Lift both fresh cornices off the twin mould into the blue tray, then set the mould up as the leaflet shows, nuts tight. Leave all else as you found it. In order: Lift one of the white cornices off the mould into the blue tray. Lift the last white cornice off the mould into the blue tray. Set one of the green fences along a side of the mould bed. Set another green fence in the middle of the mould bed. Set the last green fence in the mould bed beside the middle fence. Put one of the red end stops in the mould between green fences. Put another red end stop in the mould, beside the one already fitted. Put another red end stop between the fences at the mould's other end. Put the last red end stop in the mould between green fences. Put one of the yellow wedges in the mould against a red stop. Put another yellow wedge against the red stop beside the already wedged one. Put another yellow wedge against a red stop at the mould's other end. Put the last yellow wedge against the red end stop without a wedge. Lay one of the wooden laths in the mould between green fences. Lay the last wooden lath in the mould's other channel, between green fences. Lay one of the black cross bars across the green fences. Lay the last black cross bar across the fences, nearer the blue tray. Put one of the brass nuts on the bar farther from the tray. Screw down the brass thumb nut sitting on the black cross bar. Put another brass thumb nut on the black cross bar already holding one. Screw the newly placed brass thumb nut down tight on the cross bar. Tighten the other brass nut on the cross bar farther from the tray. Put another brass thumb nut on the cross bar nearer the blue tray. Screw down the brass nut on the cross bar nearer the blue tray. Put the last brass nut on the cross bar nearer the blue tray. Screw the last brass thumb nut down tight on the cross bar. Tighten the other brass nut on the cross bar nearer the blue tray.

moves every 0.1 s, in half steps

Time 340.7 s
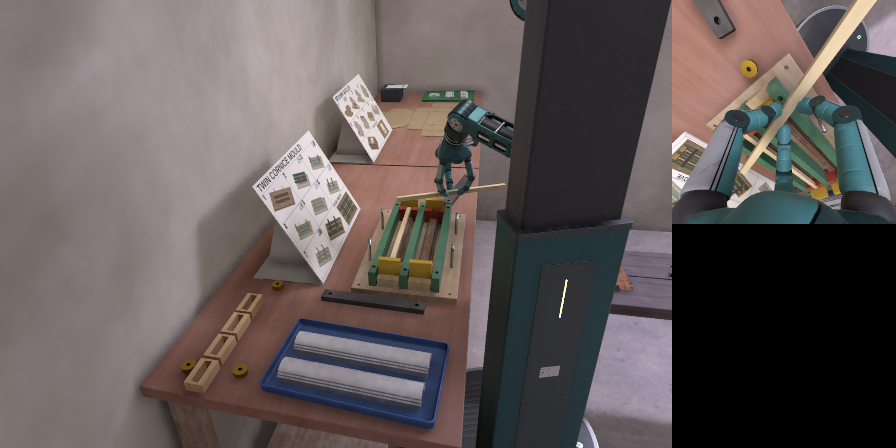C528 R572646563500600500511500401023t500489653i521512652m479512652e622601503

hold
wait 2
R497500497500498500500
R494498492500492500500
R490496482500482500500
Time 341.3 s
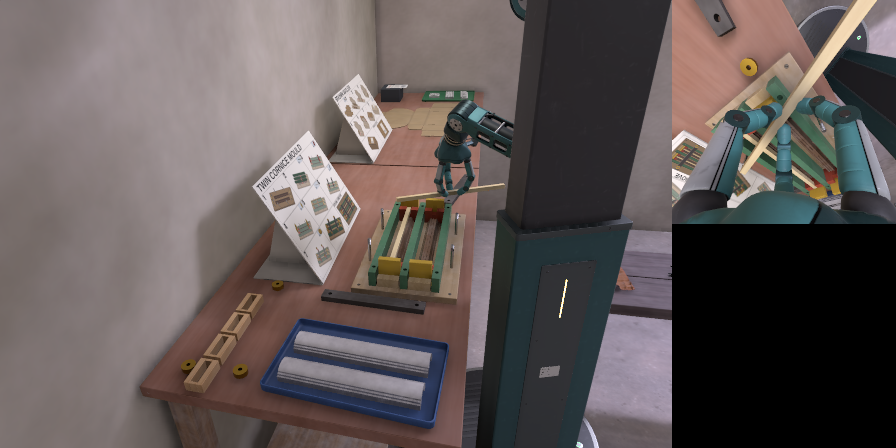C528 R571646562500600500513500401023t500489653i521512652m479512652e623601503

R484494470500474500500
R479494462500468500500
R476494459500464500500
R476496459499462501500
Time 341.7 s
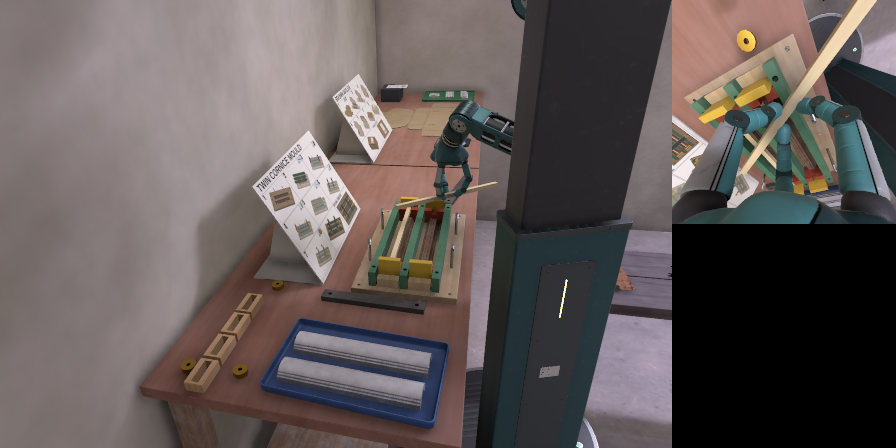C528 R568645556500600500531500405023t500489653i521512652m479512652e627600504

R474496458499462501500
R474498458499462501500
R474498458500462500500
R474500458500462500500
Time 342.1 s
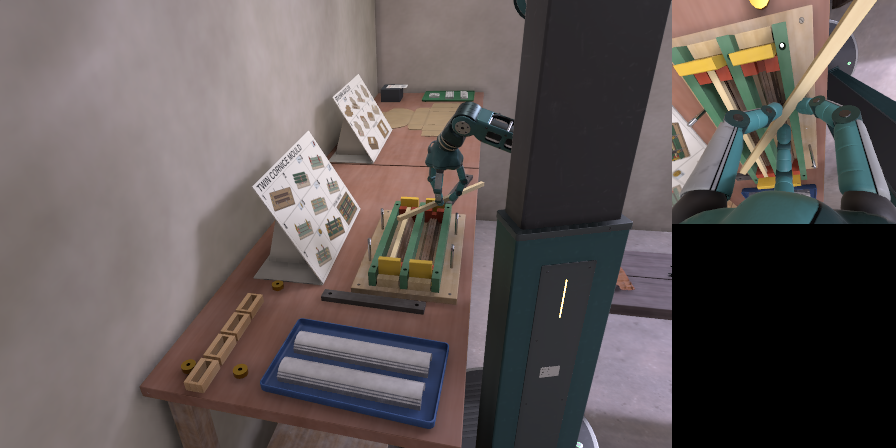C528 R562644547500600500558500419023t500489653i521512652m479512652e632599508

R474500458499462501500
R476502459499462501500
R476502459500462500500
R474504458500462500500
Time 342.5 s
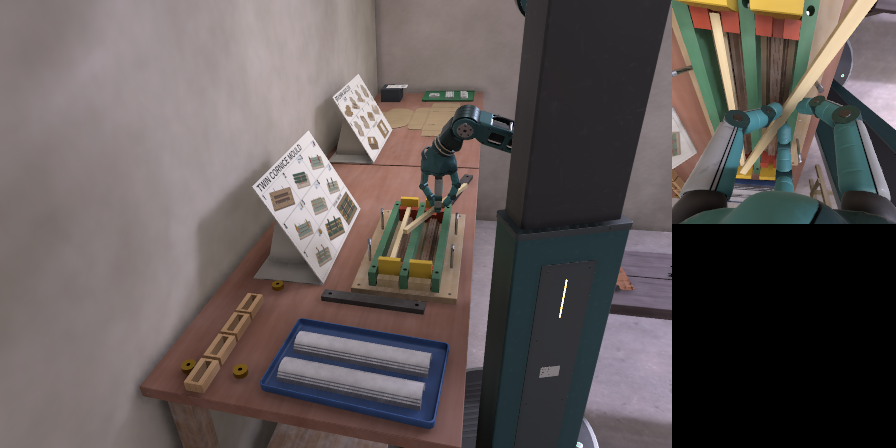C528 R557644538500600500578500438023t500489653i521512652m479512652e634599512

R474504458499464501500
R474506458499464501500
R476508459499464501500
R477512463500468500500
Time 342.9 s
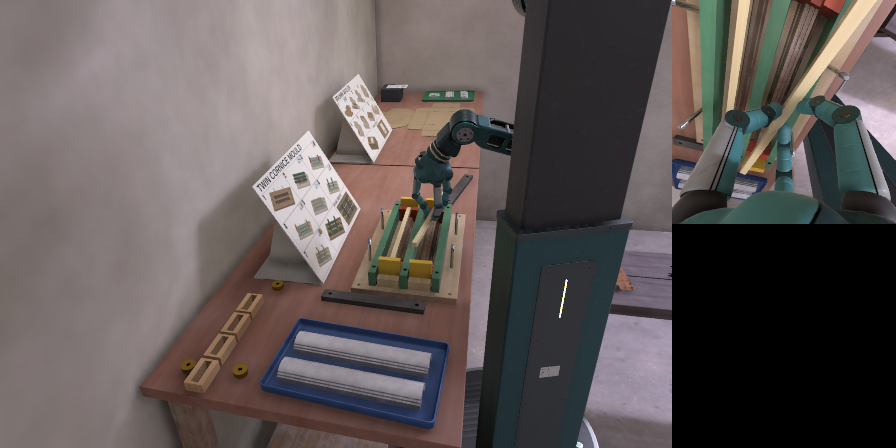C528 R551645529500600500592500460023t500489653i521512652m479512652e632600517

R483514472499474499500
R490512482497484500500
R494508492499492501500
R500506497
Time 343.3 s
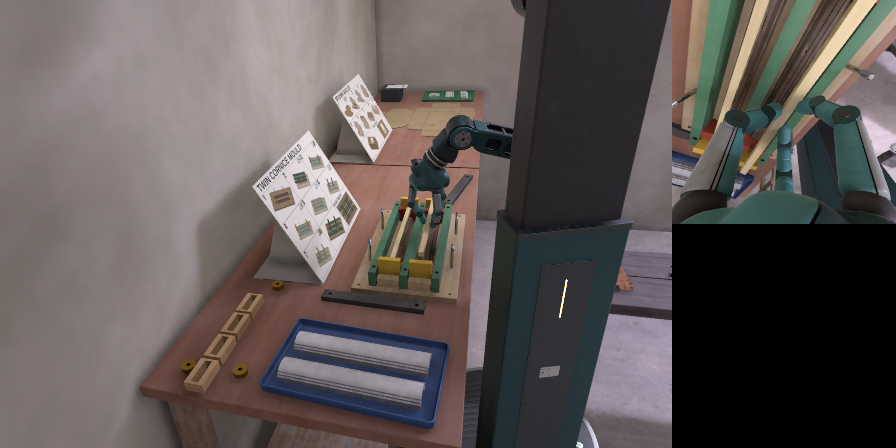C528 R549648525500600500596500473023t500489653i521512652m479512652e631600518

hold
hold
hold
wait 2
R501500501500500503500
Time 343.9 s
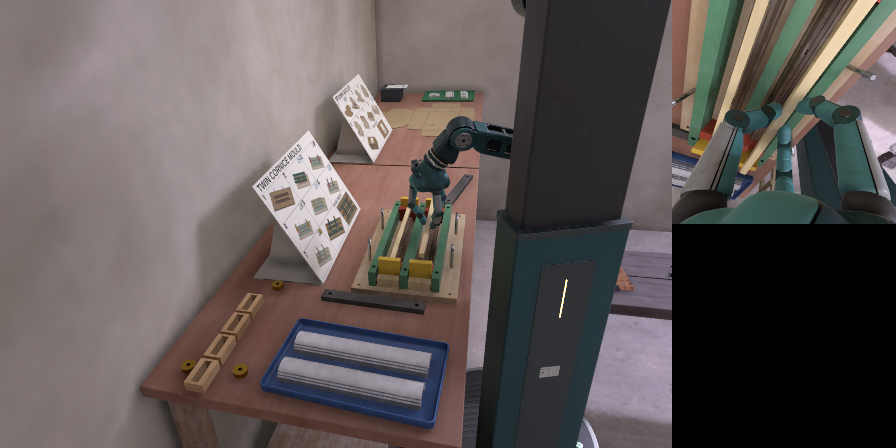C528 R549648525500600500596500473023t500489653i521512652m479512652e631600518

R503504503501500507500
R504506504500500508500
R504512501500500506500
R501518501501500504500
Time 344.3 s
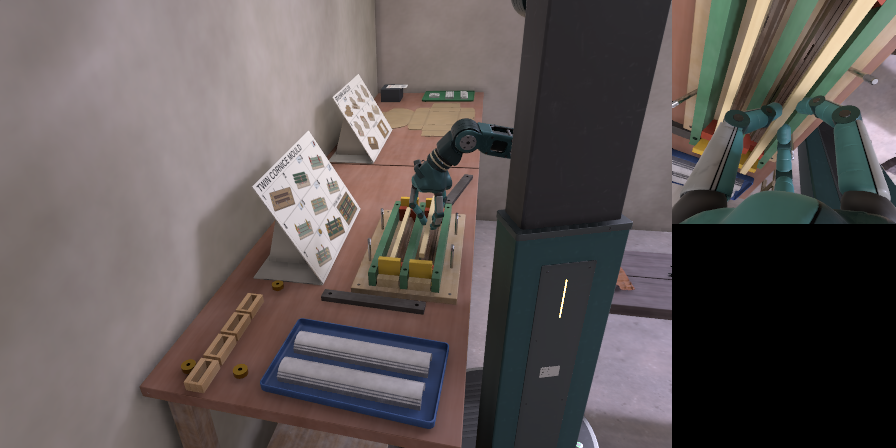C528 R549650526495600500596505473023t500489653i521512652m479512652e635599518

R500524500
R500526500
R500524500
R500522500
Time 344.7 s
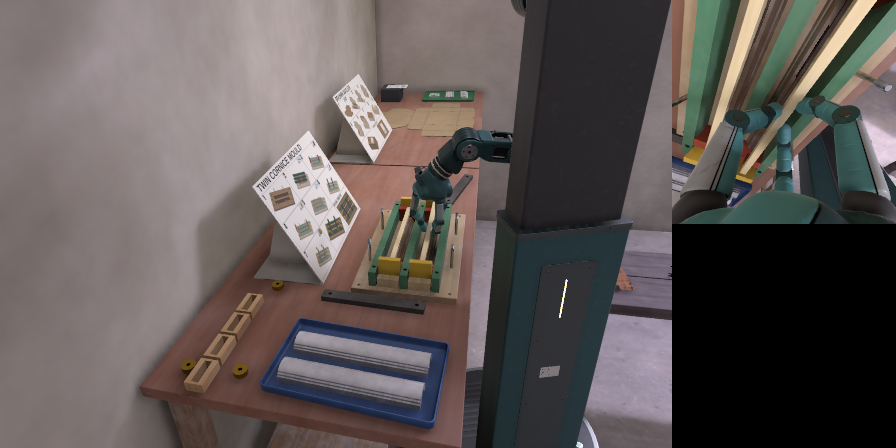C528 R549655526494600501596506473023t500489653i521512652m479512652e636598518

R500518500
R500514500
R500514500
R500514500
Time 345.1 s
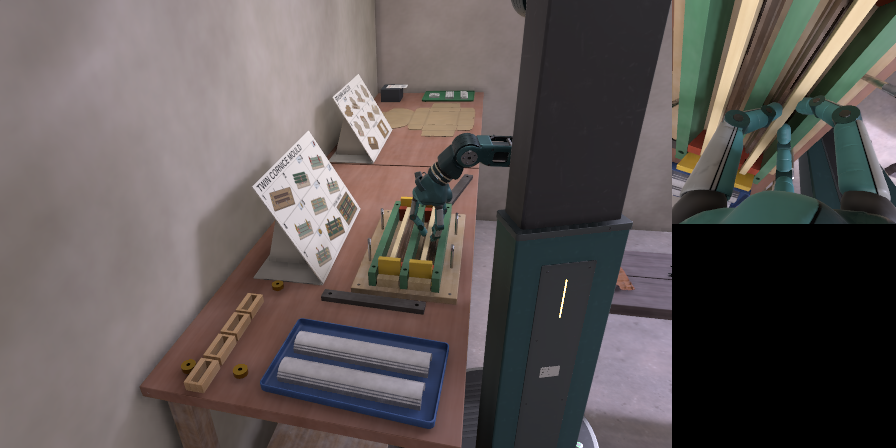C528 R549658526494600501596506473023t500489653i521512652m479512652e636598518

R500510500
hold
R500502500
hold
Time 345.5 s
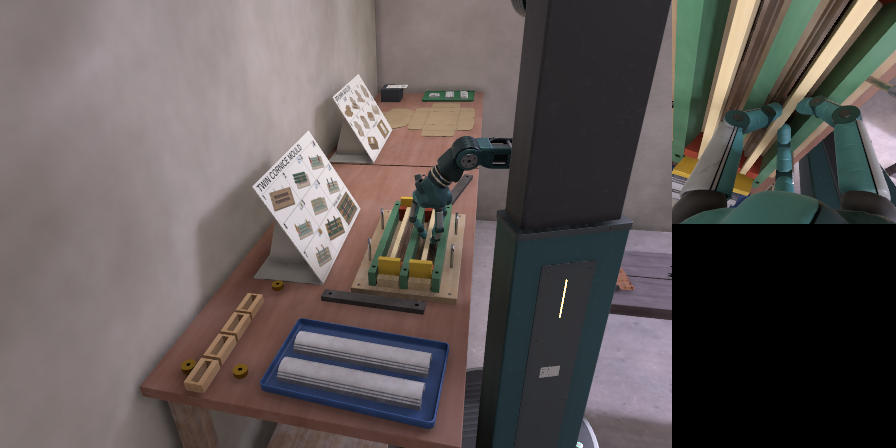C528 R549660526494600501596506473023t500489653i521512652m479512652e636598518

hold
Rt500492500i509505500m491505500
Rt500488499i510506499m490506499
Rt500490498
Rt500494499i509505500m491505500
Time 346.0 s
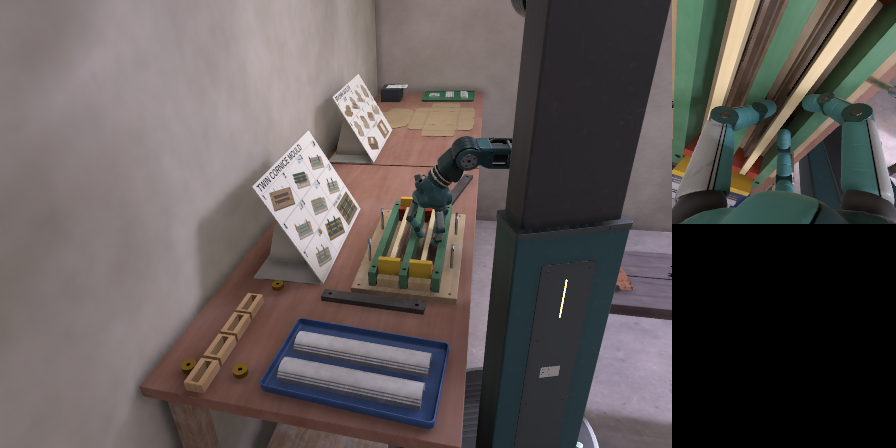C528 R549660526494600501596506473042t500480652i529517651m471517651e636598518

Rt500502501i504502501m496502501
Rt500507502i503502502m497502502
Ri501500503m499500503
Ri499499503m501499503
